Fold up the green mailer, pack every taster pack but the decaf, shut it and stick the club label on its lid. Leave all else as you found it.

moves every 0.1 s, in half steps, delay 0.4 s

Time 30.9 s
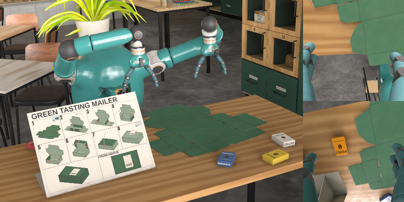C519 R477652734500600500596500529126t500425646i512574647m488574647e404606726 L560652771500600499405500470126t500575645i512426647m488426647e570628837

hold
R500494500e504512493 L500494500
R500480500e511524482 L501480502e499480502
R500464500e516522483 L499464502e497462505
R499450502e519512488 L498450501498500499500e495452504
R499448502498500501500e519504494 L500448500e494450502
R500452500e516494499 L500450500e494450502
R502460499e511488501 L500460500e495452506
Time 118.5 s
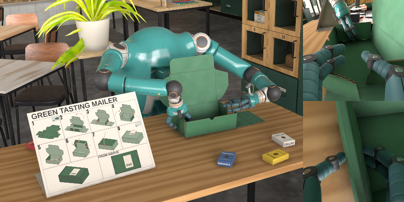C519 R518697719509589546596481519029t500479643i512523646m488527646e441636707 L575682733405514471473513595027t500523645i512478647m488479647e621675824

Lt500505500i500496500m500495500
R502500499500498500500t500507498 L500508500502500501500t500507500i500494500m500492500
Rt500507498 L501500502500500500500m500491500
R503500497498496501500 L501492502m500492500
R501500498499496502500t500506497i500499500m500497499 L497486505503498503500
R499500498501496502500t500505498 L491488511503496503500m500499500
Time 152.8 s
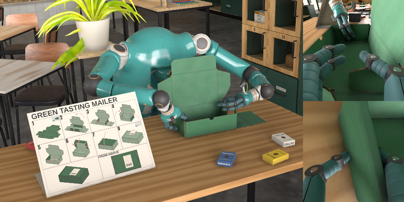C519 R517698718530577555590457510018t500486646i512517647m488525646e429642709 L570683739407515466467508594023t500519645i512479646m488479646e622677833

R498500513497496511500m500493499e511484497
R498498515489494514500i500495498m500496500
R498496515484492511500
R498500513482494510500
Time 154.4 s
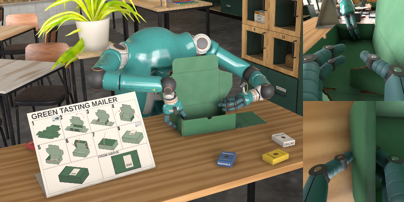C519 R515697723513593535594477525006t500492645i512515646m488514645e433633708 L570683738407515466467508594024t500520645i512479646m488479646e622677833

R502500501491506497500
R502500499494504495500
R502502499498502499500
hold
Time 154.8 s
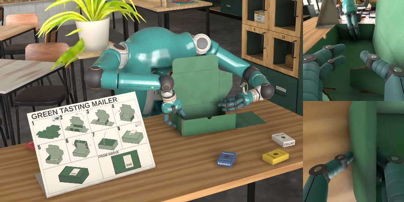C519 R514697723517595527595477523005t500492645i512514646m488514645e431632708 L570683738407515466467508594024t500520645i512479646m488479646e622677833

hold
L500492500t500502500i500499500m500499500
L497468497498500501500t500507501i500495501m500495501
L484452482489502497500t500515501i500487501m500487501
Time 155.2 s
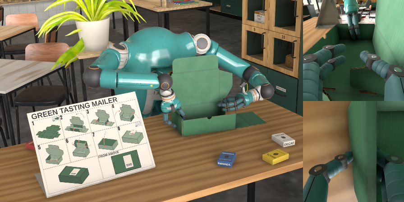C519 R514697723518595525595476521005t500492645i512514646m488514646e430632708 L570683738407515466467508594024t500520645i512479646m488479646e622677833

Ri500489496m500490496 L469454466481506491500t500519500i500482500m500482500
L451466448471510488500t500515500m500485500
L442476438464512486500e480502420
L436482434464512484500i500496500
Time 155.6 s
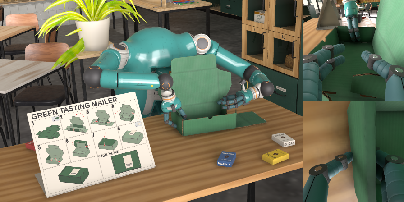C519 R515697723518595525595476521004t500493645i512514646m488514646e430632708 L569677737407515466468511594035t500527646i512474647m488474647e623675832

L436482434463512482500i500498500
L436484434461510482500
L438484433462510484500
L436484432462512484500
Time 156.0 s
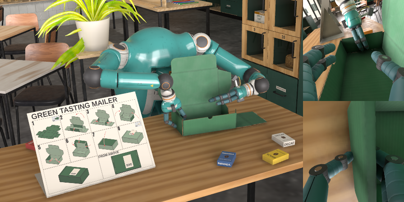C519 R515697723518595525595476521004t500493645i512514646m488514646e430632708 L557671725406517470478536591064t500541646i512460647m488460647e619675815

L437484436464510484500
L438490448471508486500e463482440
Rm500489495 L440498462480506489500
L446506474
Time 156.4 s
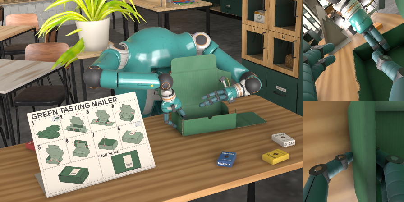C519 R515697723518595525595476521004t500493645i512514646m488514646e430632708 L543667710406521474492562578065t500542646i512459647m488460647e610674798

L449512484
L453514489500498500500
L456512492
R500500500 L474508495
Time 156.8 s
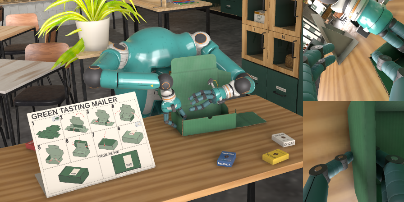C519 R515697723518595525595476521004t500493645i512514646m488514646e430632708 L530666701406524475501574567065t500542646i512459647m488460647e602672787

hold
hold
hold
L500508500
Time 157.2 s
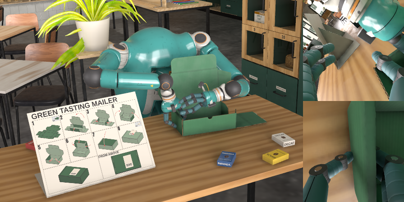C519 R515697723518595525595476521004t500493645i512514646m488514646e430632708 L521669700406524475501574567065t500542646i512459647m488460647e597674784

L499514502
L499516502
L501514502
L500514500
Ri500490497 L500512500
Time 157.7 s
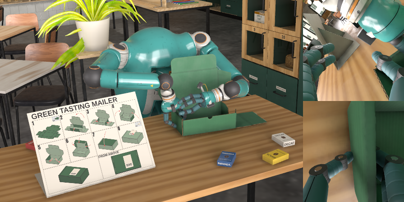C519 R515697723518595525595476521004t500493645i512514646m488514646e430632708 L521670700406524474501574567065t500542646i512459647m488460647e597674785

L500514500
L500514500
L500516500t500504500
L499516498t500506500
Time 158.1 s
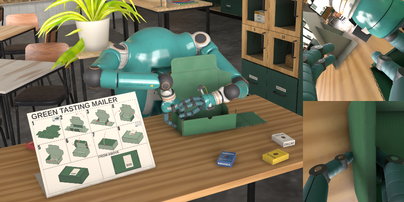C519 R515698723518595525595477521004t500493645i512514646m488514646e430632708 L521673700406524474501574567064t500541646i512459647m488460647e597676785

L499516498t500508501
Lt500510501
Lt500511501
Lt500513501
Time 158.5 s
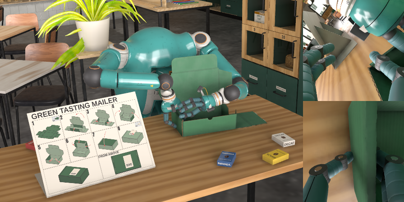C519 R515698723518595525595476521004t500493645i512515646m488514646e430632708 L521674700406524475500574567060t500536645i512459647m488460647e597676786

L499516498t500514501
L499520498t500514500
L500528500t500515500
L500532500t500516500
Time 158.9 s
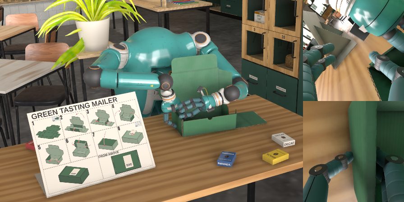C519 R515698723518595525595476521004t500493645i512515646m488514646e430632708 L521674700406524475500574568060t500537645i512459647m488460647e596676786

L499536498t500518500
L499538498t500520500
Rm500488494 L501540498t500522500
L501540498t500525500
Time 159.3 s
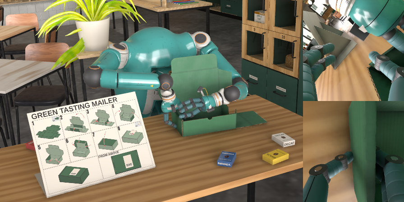C519 R515698723518595524595477521004t500493645i512515646m488514646e430632708 L521674700406523475500574568059t500535645i512459647m488460647e596677786

Lt500527500
Lt500529500
Lt500531500
L503538497t500532499
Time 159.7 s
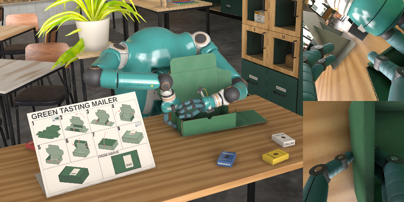C519 R515698723518595524595477521004t500493645i512515646m488514646e430632708 L521675701406523475500573568057t500533644i512459647m488460647e596677786

Lt500534499
Rt500513494i500491497m500489495 Lt500535498
Rt500511494i500492497m500490495 Lt500536498
Rt500510496i500493498m500491496 Lt500536497
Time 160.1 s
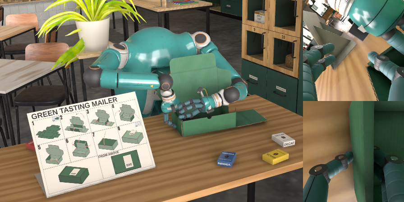C519 R515698723518595524595477521004t500493645i512515646m488514646e430632708 L521674701406522475499573568058t500535645i512459647m488460647e596677786

Rt500509496i500494498m500492496 Lt500536496
Rt500508496i500495498 Lt500537496
Rt500508496
Rm500493497 Lt500537495
Rt500508497i500496499 Lt500538495
hold
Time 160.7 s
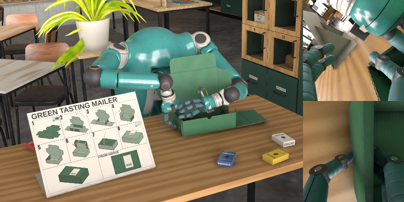C519 R515698723518595524595477521005t500492645i512515646m488514645e430632708 L521674700406522475499573568060t500536645i512459647m488460647e596677786

Rt500507497 L500544500t500538495
Rm500494497 Lt500538495
hold
hold
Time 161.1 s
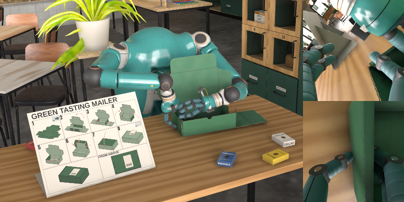C519 R515698723518595524595477521005t500492645i512515647m488514645e430632708 L521674700406522475499573568061t500538645i512459647m488460647e596677786

L501530502
L502514501e507498504
L501504502t500537495e509494502
L500498506
L505498509t500528495
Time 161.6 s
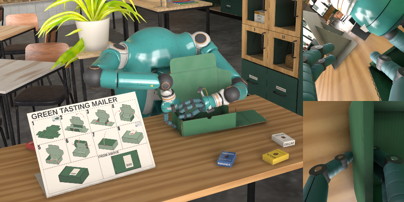C519 R515698723518595524595477521006t500492645i512515647m488514645e430632708 L521674700406522474499573568061t500538645i512459647m488460647e596677785

L510502505t500520496
L512508505t500514497
Rt500505498i500494498m500491497 L512512505t500509498
L510518505t500505499
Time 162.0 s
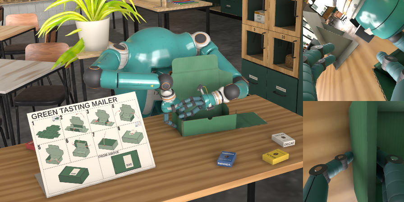C519 R515698723518595525595476521006t500493645i512516647m488515645e430632708 L521671700406523474500574567078t500555645i512459647m488460647e598675785

L507524502t500502500
L506530500t500501500
L506534498t500501500
L505538496t500502500
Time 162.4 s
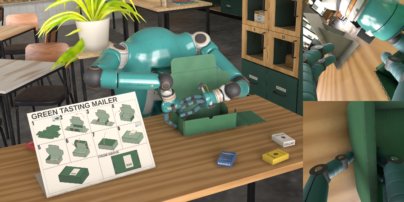C519 R515697724518595525595476521006t500493645i512516647m488516646e430632708 L522670700406523474500574567080t500557644i512459647m488460647e598675786

L505540496t500504500
L505540496t500507500
L507540496
L507538494
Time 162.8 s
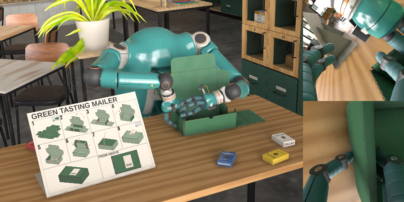C519 R515697723518595524595476521006t500493645i512515647m488516646e430632708 L522672701406523475499573568068t500545645i512459647m488460647e598676786

Lt500517501
Lt500519501
Lt500521501
Lt500523501
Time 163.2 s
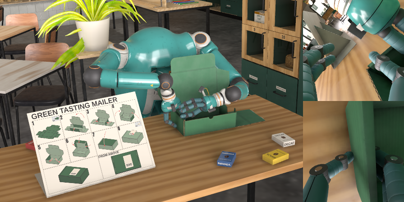C519 R515697723518595524595476521006t500493645i512515647m488516646e430632708 L523674701406523475499573568057t500534644i512459647m488460647e597677787

Lt500524501
Lt500525500
Lt500526500
L505536494t500526499
L505540494t500527499
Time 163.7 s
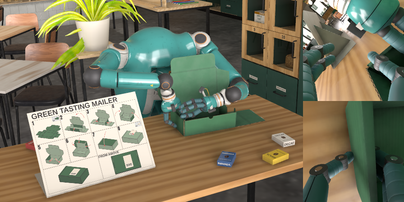C519 R515697723518595524595476521006t500493645i512515647m488516646e430632708 L523674701406523475499573568058t500534645i512459647m488460647e597677787

L506544492t500528499
Lt500529498
Lt500530498
Lt500531498
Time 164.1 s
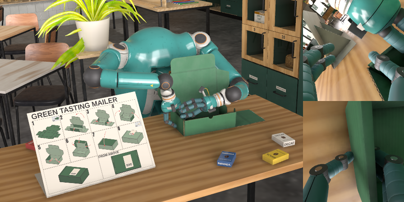C519 R515697723518595524595477521006t500493645i512515647m488516646e430632708 L523674701406522475499573568059t500536645i512459647m488460647e597677787

Lt500531498
Lt500532498
Lt500532497
Rt500506498i500492497m500489496 L505540494t500512501i500504500m500504500
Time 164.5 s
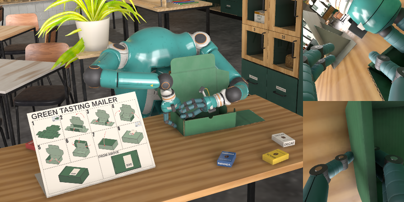C519 R515697723518595524595477521006t500493645i512515647m488516646e430632708 L523674701406522475499573569060t500536645i512459647m488460647e597677786

Rt500513493i500487494m500484493 L507516494t500501501i500505500m500505500
Rt500518490i500483492m500480491 L513488494t500499501i500505500m500505500
R501500498501498502500 L537462499t500499501i500505500m500505500
R504500501500496506500t500518491m500480491 L564444512493502496500t500497500i500502500m500502500e543464510
R507500502500494508500 L583452533493506485500t500490498i500507499m500507499
R507502502500494508500 L592466550494508473500t500499500i500501500m500501500
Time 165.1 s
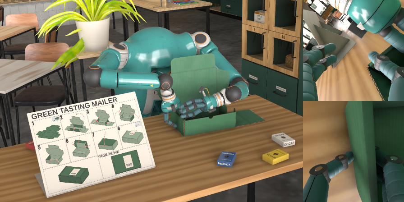C519 R515698723518595525595477521004t500494644i512514646m488516646e430632708 L524674700406525475500572569055t500536645i512463647m488464647e598676786

R504502501500494508500 L594482563492510461500t500502500i500501500
R504500501502494508500 L593488574490514453500
R502500501 L595490578491516450500
L594492576491514448500e557432552
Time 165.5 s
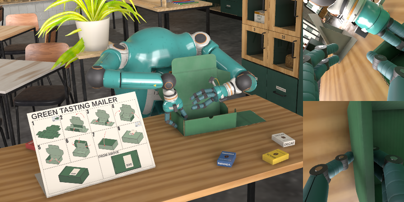C519 R515698723512596525595482525004t500493645i512514646m488514645e434632707 L540664707409533476510575565044t500530645i512468646m488468646e609667791

R500502500e502494499 L591494575491514450500e550434556
L591496575493516450500
L594502568498518452500
R500500500500500500500 L598512560502522451500
